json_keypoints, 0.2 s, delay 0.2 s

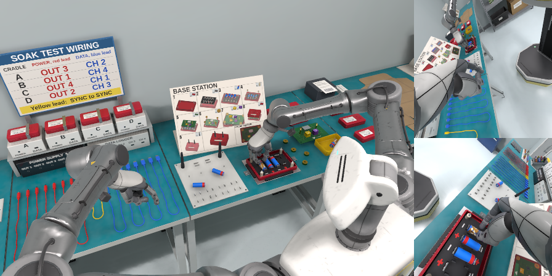R 593 -248 54, -4 -20 -98, 19 96 -20, 2, tips 16 37 134, 17 63 136, 7 47 80, -11 44 71. L 512 322 231, 0 14 -99, -6 99 14, 0, tips 27 -85 102, 31 -119 131, 6 -44 70, -11 -41 63. Base. Camera -113 455 998, 65 -40 -65, -54 -84 -1
{"right": {"points": [597.7, -223.6, 171.5, 591.1, -258.1, 56.2, 595.3, -237.2, 51.8], "thumb": [16.3, 37.2, 134.2], "index": [17.2, 63.4, 135.6], "middle": [6.6, 46.9, 80.4], "ring": [-10.8, 43.6, 71.2]}, "left": {"points": [511.9, 304.6, 349.4, 511.4, 331.8, 232.1, 512.7, 312.0, 229.2], "thumb": [27.2, -85.3, 102.3], "index": [31.2, -118.8, 130.9], "middle": [5.6, -43.6, 70.3], "ring": [-10.6, -41.1, 63.3]}, "base": [0.0, 0.0, 0.000]}

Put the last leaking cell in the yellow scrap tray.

{"right": {"points": [597.1, -227.7, 153.8, 589.9, -262.6, 38.3, 595.5, -234.4, 33.1], "thumb": [16.1, 32.0, 134.4], "index": [16.6, 68.8, 135.8], "middle": [6.6, 46.8, 80.4], "ring": [-10.8, 43.9, 71.8]}, "left": {"points": [511.8, 303.9, 349.6, 511.3, 331.2, 232.3, 512.6, 311.5, 229.4], "thumb": [27.3, -85.5, 102.6], "index": [31.2, -119.0, 130.9], "middle": [6.3, -43.3, 69.6], "ring": [-10.5, -40.2, 64.1]}}
